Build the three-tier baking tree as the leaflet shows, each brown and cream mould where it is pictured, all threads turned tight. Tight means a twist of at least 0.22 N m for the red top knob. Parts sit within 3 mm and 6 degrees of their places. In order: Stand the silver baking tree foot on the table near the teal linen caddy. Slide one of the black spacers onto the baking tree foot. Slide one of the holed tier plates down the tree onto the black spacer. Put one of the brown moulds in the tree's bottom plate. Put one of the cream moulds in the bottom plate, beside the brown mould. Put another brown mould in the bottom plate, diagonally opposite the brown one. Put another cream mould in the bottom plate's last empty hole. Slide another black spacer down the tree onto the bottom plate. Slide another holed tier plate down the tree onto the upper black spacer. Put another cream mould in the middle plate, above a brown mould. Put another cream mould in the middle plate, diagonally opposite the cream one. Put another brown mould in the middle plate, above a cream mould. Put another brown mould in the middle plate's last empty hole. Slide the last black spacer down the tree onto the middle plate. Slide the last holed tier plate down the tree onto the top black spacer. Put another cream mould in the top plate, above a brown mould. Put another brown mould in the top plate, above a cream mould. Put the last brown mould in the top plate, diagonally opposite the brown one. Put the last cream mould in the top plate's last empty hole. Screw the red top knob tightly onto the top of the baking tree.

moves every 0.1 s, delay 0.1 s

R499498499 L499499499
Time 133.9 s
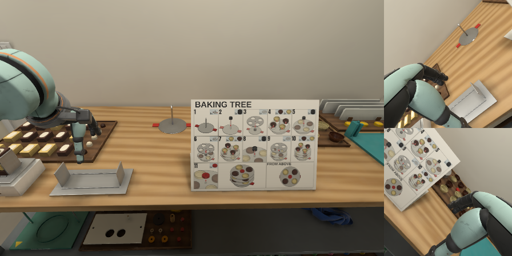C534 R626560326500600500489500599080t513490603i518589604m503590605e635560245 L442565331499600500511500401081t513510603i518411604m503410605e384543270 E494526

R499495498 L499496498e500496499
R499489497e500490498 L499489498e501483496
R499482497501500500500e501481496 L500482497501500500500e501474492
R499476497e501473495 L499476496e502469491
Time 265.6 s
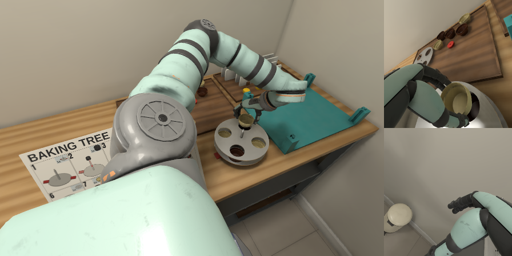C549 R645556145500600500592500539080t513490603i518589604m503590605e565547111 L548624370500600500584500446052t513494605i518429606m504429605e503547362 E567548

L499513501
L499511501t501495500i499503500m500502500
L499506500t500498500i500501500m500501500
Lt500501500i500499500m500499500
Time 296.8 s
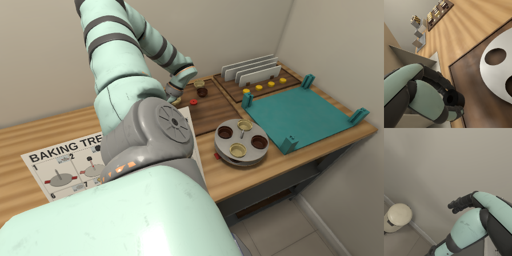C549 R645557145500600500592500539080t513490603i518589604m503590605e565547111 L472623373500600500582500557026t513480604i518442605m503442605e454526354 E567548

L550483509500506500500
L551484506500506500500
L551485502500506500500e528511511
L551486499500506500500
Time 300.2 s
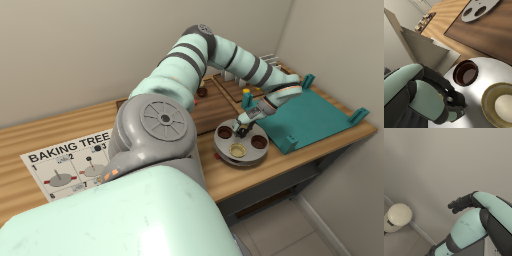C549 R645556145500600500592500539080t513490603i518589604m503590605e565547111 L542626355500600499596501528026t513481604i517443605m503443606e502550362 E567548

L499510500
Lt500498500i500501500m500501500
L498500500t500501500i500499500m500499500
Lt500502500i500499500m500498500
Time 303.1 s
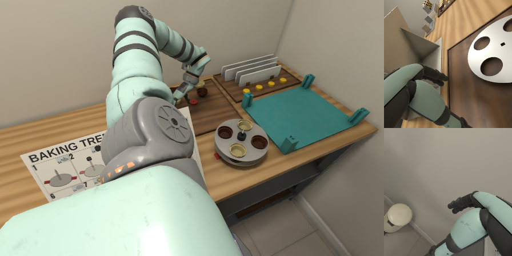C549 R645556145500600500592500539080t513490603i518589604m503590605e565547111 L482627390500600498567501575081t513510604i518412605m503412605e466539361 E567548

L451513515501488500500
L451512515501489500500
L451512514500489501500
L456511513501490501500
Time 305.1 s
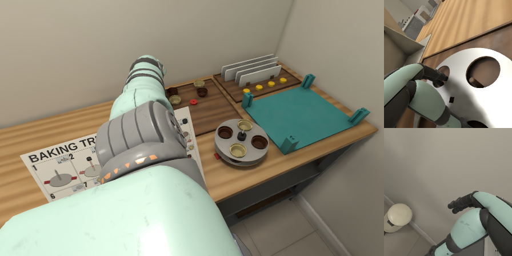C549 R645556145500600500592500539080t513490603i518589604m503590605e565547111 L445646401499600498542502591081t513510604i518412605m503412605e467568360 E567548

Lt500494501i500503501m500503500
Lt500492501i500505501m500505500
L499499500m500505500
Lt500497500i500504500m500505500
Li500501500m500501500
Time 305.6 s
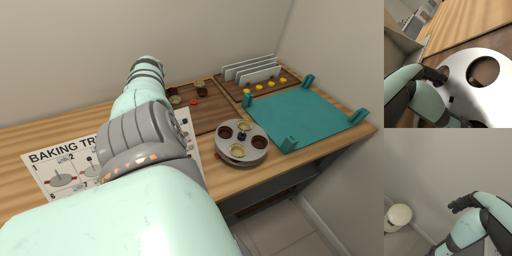C549 R645556145500600500592500539080t513490603i518589604m503590605e565547111 L445647401499600498542502591075t513504604i517416605m503416605e467569360 E567548

Lt500490501i500504501m500503500
Lt500483502i500508502m500504501
Lt500482501i500510502m500506500
Lt501482501i500512502m500508501
Lm500508500
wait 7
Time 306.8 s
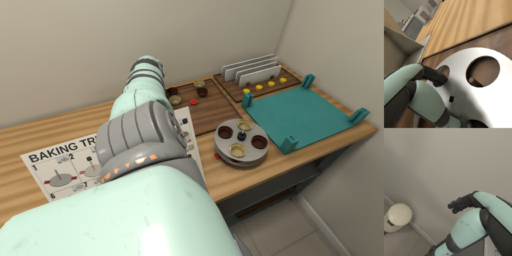C549 R645556145500600500592500539080t513490603i518589604m503590605e565547111 L445646401499600498542502591072t513501605i517418606m504417605e467569360 E567548

L500499499
hold
hold
L500495499
L500492499
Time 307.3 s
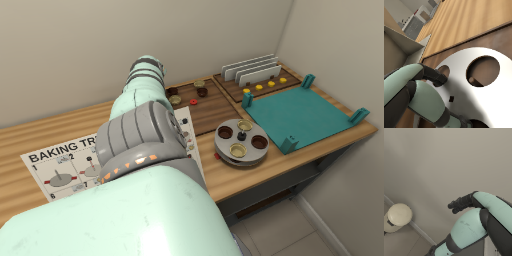C549 R645556145500600500592500539080t513490603i518589604m503590605e565547111 L445647401499600498542502591072t513501605i517418606m504417605e467568360 E567548

L500490499
L499488499
L500486499
L501482499
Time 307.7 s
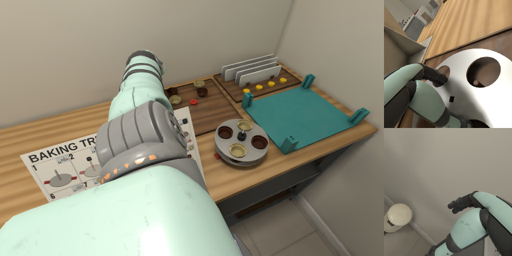C549 R645556145500600500592500539080t513490603i518589604m503590605e565547111 L445643401499600498542502591071t513501605i517418606m504417605e465563360 E567548

L502471499500501500500
L506462497500503500500
L520461492500508500500
L533464488499514500500
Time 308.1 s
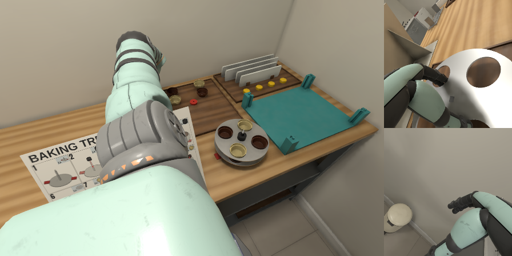C549 R645556145500600500592500539080t513490603i518589604m503590605e565547111 L446632400499600499544502590071t513501605i517418606m504417605e462549361 E567548

L540472486499517500500
L543480486500517500500i501511501m499507500
L544486486499518499500
L544489486499518499500
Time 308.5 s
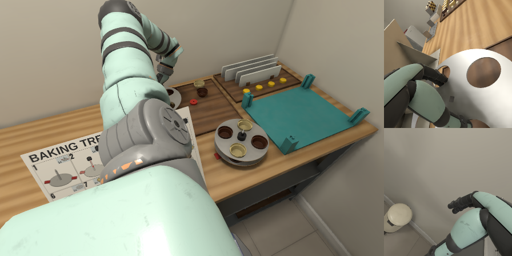C549 R645556145500600500592500539080t513490603i518589604m503590605e565547111 L463620395498600500564502577071t513501605i517418606m504417605e460534358 E567548

L543490486500518500500
L543490486499518500500
L543491485499517500500
L542491484500517499500
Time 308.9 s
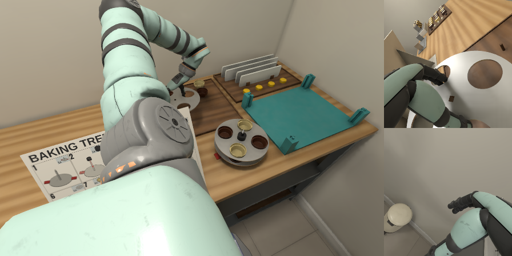C549 R645556145500600500592500539080t513490603i518589604m503590605e565547111 L482616389498600499583502556071t513501605i518418606m504418605e462533358 E567548

L541491484500518499500
L541492483499518500500
L540493481499518500500e522506506
L539494480500518500500e524504505
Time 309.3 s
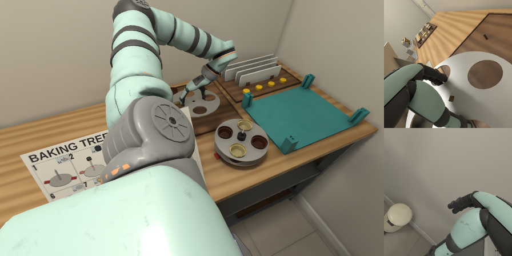C549 R645556145500600500592500539080t513490603i518589604m503590605e565547111 L501613383498600500595502531071t513501605i518418606m504418605e468535361 E567548

L538495478500518499500
L537496476500517499500
L536497474500517500500
L535498473500518500500
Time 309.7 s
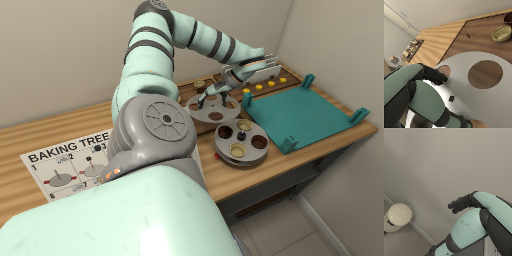C549 R645556145500600500592500539080t513490603i518589604m503590605e565547111 L518611373498600500600502504071t513501605i518418606m504418605e478537363 E567548

L535499473500518500500
L535501473499518500500
L532506475499516499500
L526510479500513499500
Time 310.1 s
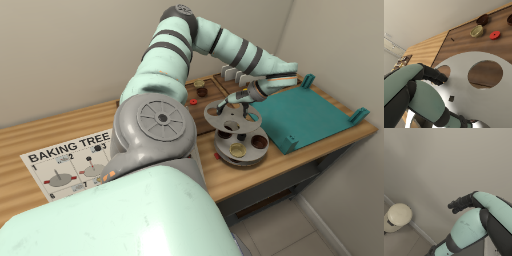C549 R645556145500600500592500539080t513490603i518589604m503590605e565547111 L535611362498600501597503476071t513501605i518418606m504418605e493540363 E567548

L515511486500509499500
L506510494
L501506498500501500500
hold
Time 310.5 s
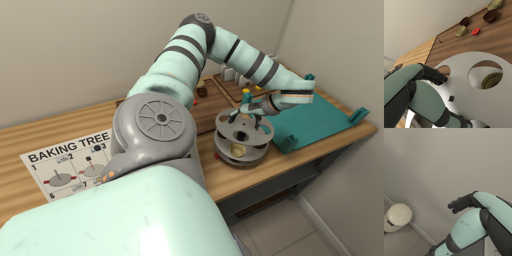C549 R645556145500600500592500539080t513490603i518589604m503590605e564547111 L543617355498600501593502463071t513501605i518418606m504418605e501544362 E567548

hold
hold
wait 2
L498498501
hold
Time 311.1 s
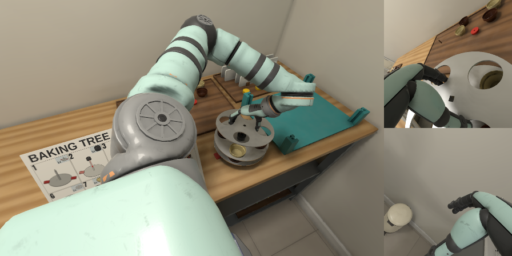C549 R645556145500600500592500539080t513490603i518589604m503590605e565547111 L543617355498600501593502463071t513501605i518418606m504418605e502545362 E567548

Lt499483500i501510501m499506500
hold
hold
hold
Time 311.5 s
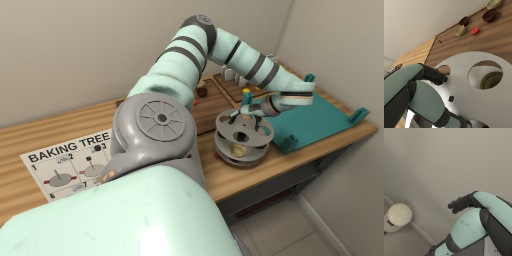C549 R645556145500600500592500539080t513490603i518589604m503590605e565547111 L543617355498600501593502463071t512501605i518418605m503418605e501545362 E567548

L499499500502500498500
L498500499504500497500
L498500498506500496500t502483501i501511502m499506500
L499500498508500495500
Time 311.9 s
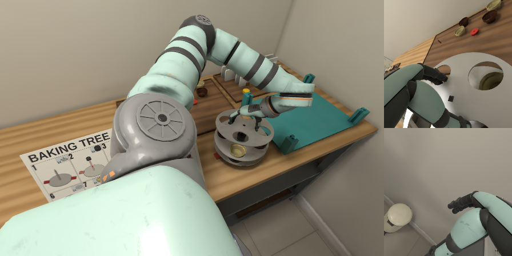C549 R645556145500600500592500539080t513490603i518589604m503590605e565547111 L543617355500600504593501463071t512501604i518418605m503418605e501545362 E567548

L499500498507500496500
L499499499505500497500
L499499500
hold
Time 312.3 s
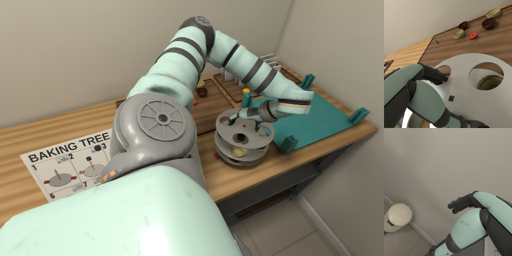C549 R645556145500600500592500539080t513490603i518589604m503590605e565547111 L543618355506599514593499463071t513501605i518418606m503418605e501546362 E567548

hold
hold
L498499499503500498500
L498501498506500497500
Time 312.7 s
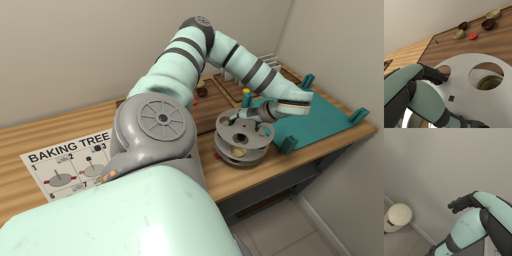C549 R645556145500600500592500539080t513490603i518589604m503590605e565547111 L543618355507599515593499463071t513501605i518418606m503418605e500546362 E567548

L498505499505499498500
L498508500e507502498
L499510500501500500500
L499510500
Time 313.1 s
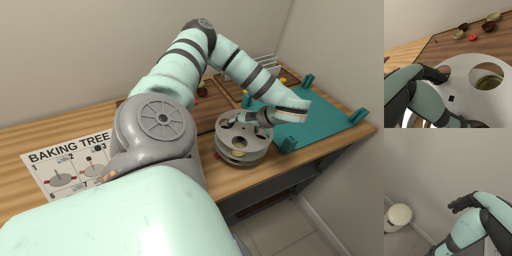C549 R645556145500600500592500539080t513490603i518589604m503590605e565547111 L543621355509597521593499463071t513501605i518418606m503418605e502547362 E567548

L498510500
L498508500t501487501i500508501m499504500
L499504500t500496500i500503500m500501500
Lt500501500i500499500m500499500
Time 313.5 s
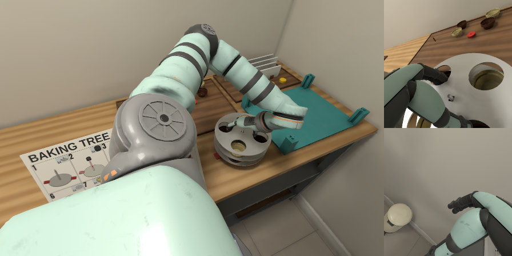C549 R645556145500600500592500539080t513490603i518589604m503590605e565547111 L543626355509597521593500463071t513502605i518418606m503418605e503549362 E567548

Lt500501500i500499500m500499500
Lt500501500i500498500m500498500
Lt500502500i500498500m500497500
Lt500505499i500496499m500495500
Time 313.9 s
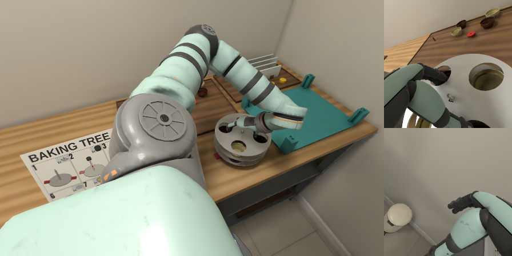C549 R645556145500600500592500539080t513490603i518589604m503590605e565547111 L543626355509597521593499463077t513504604i518414605m503415605e503550362 E567548

Lm500497500
Lt500503500i500499500
hold
hold
hold
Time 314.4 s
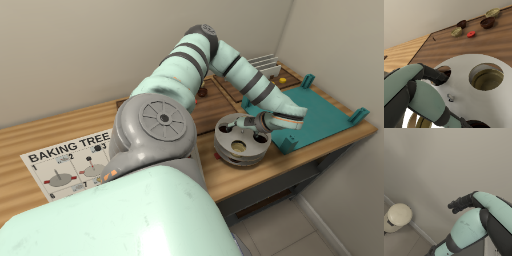C549 R645556145500600500592500539080t513490603i518589604m503590605e565547111 L543626355509597521593500463081t513509604i518412605m503412605e503550362 E567548

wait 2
L499493500
L498485501
L493475506
L485470514499499501500t500495501i500503501m500503500
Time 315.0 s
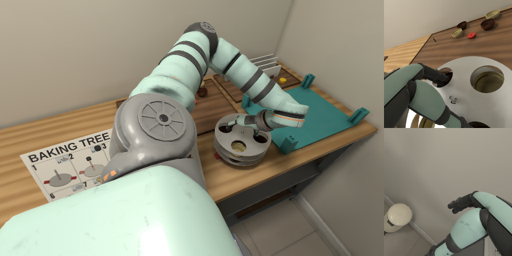C549 R645556145500600500592500539080t513490603i518589604m503590605e565547111 L543623355509597521593499463081t513509604i518412605m503412605e502548362 E567548

L475479525497498501500t500493501i500505501m500505500
L466492534497498501500m500505500
L462503538497498502500t500497500i500503500m500505500
L463509539497498502500i500503499
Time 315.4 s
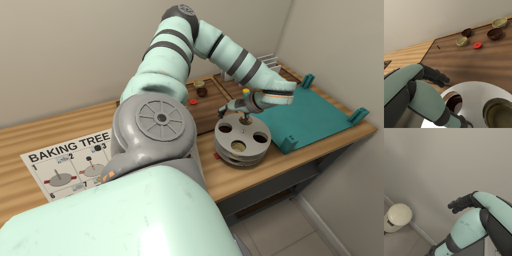C549 R645557145500600500592500539080t513490603i518589604m503590605e565547111 L533615365508598518594499465073t513502605i518417606m503417605e489539364 E567548

L463512538497498501500t500497500i500501500m500501500
L464513537497498501500t500499500m500501500
L464512536497498501500t500497500i500502500m500502500
L463512536497498501500t500491501i499507501m500504500
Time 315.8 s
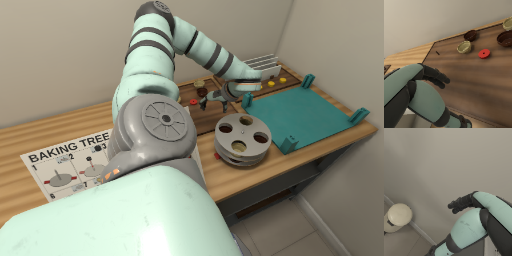C549 R645556145500600500592500539080t513490603i518589604m503590605e565547111 L517620381505599513595500468068t513500605i518419606m503419605e476538363 E567548

L463513537497498501500t500501500i500499500m500501500
L463513537497499501500i500498499m500499500
L463512537498499501500
L463512537498498501500
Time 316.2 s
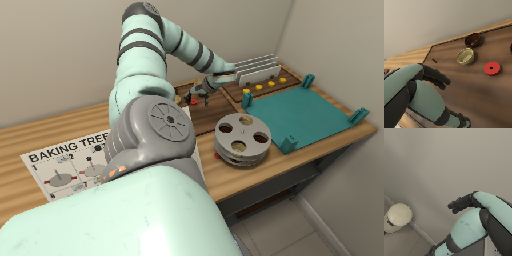C549 R645556145500600500592500539080t513490603i518589604m503590605e565547111 L501627398503600508596499471065t513498605i518421606m503421605e470538362 E567548

L464513536497498501500
L465513536497498501500
L467512533498498501500
L470510529498499501500
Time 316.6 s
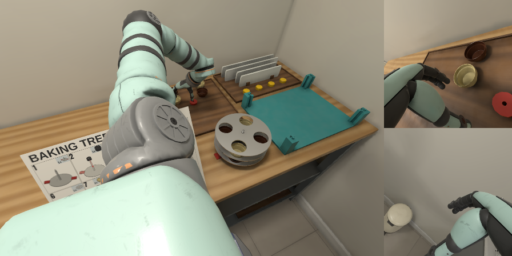C549 R645556145500600500592500539080t513490603i518589604m503590605e565547111 L485633414501600502597500474068t513500605i518420605m503421605e470542362 E567548

L479507521
L488504512500500500500
L494501505
hold
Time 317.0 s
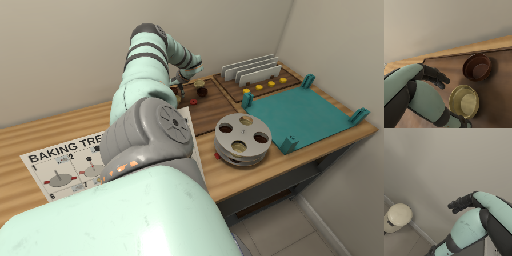C549 R645556145500600500592500539080t513490603i518589604m503590605e565547111 L475637423500600500597500475068t513500605i518420605m503421605e472549363 E567548

hold
hold
hold
hold
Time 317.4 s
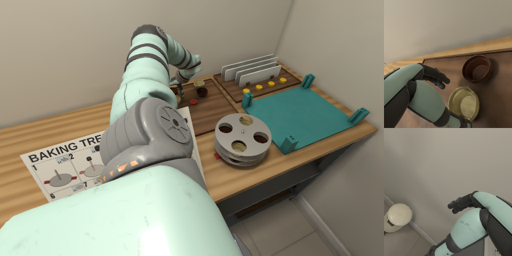C549 R645556145500600500592500539080t513490603i518589604m503590605e565547111 L475637424500600500597500475068t513500605i518420605m503421605e472549363 E567548

hold
L500499499
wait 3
L499504500
L498509500t500499499i500504500m500503500
L499511500t500497499i500507500m500505500
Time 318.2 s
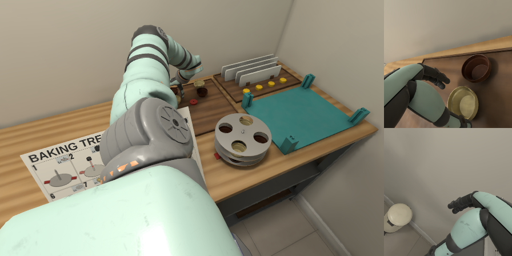C549 R645556145500600500592500539080t513490603i518589604m503590605e565547111 L475638424500600500597500475068t513500605i518420605m503421605e473550363 E567548

L500510500500500500500t500496500m500505500
L499506499t500494500i500506500m500505500
L499501499t500494500i500506500m500505500
Li500506500m500505500
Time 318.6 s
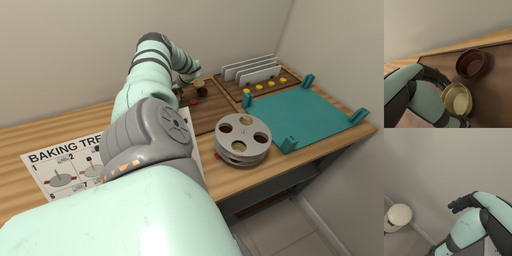C549 R645556145500600500592500539080t513490603i518589604m503590605e565547111 L475643424500600500597500475057t513496604i518427605m503426605e474554363 E567548

Lt499500500i500501500m500505500
Lm500502500
Lt500494500i500503500m500500499
L499497500t501490500i500505500
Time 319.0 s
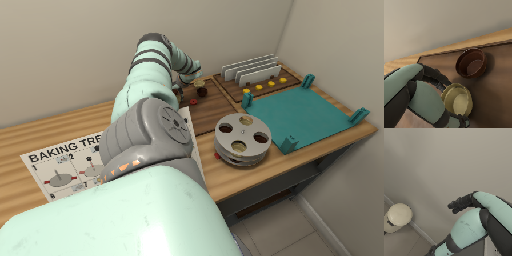C549 R645556145500600500592500539080t513490603i518589604m503590605e565547111 L475643424500600500597500475054t513496604i518429605m503430605e474554363 E567548

L499492500m500501500
L500485498i500506500m500503500
L505474493
L510465487500501500500
